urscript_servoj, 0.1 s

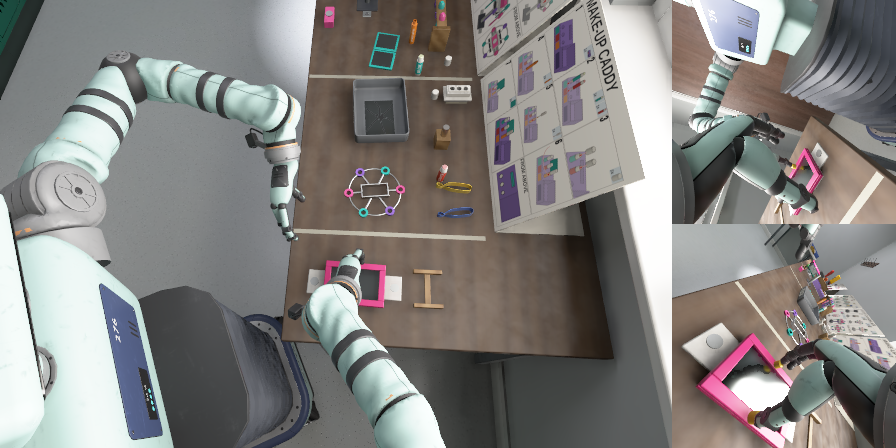R joints 100 32 -107 110 -163 54 -122, 448 44 41, 18 -10 -98, 56 83 2, 69, tips 12 -1 104, 20 80 105, 6 81 105. L joints 37 72 -33 115 146 -77 -73, 386 187 126, 16 -38 -91, 52 82 -25, 81, tips 12 8 104, 17 -87 105, 3 -87 105. Torso joints 201. Base. Camera 362 -134 850, 11 35 -93, 92 -39 -4
servoj([1.7380, 0.5513, -1.8602, 1.9138, -2.8388, 0.9480, -2.1380]) # right
rq_move(37) # right
set_thumb([0.012, -0.001, 0.104]) # right
set_index([0.020, 0.080, 0.105]) # right
set_middle([0.006, 0.081, 0.105]) # right
servoj([0.6441, 1.2603, -0.5680, 2.0098, 2.5435, -1.3446, -1.2682]) # left
rq_move(0) # left
set_thumb([0.012, 0.008, 0.104]) # left
set_index([0.017, -0.087, 0.105]) # left
set_middle([0.003, -0.087, 0.105]) # left
set_torso([0.201])
set_base([0.000, 0.000, 0.0000])

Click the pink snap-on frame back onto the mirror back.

servoj([1.7637, 0.5924, -1.8521, 1.9526, -2.8226, 0.9295, -2.1481]) # right
rq_move(0) # right
set_thumb([0.019, -0.011, 0.103]) # right
set_index([0.024, 0.091, 0.103]) # right
set_middle([0.005, 0.090, 0.105]) # right
servoj([0.6418, 1.2669, -0.5631, 2.0208, 2.5431, -1.3393, -1.2656]) # left
set_base([0.000, 0.000, 0.0001])
